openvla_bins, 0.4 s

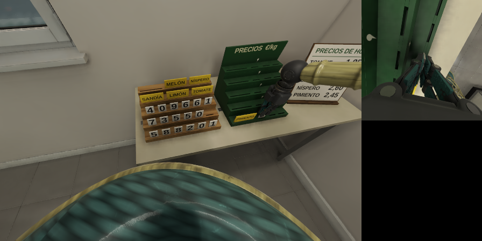R 440 -46 701, 0 62 79, 21 77 -60, 5. Base. Head 18 53. Camera 602, 0 -60 -80

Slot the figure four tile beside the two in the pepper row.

128 127 127 128 128 128 46 128 128 128 128 128
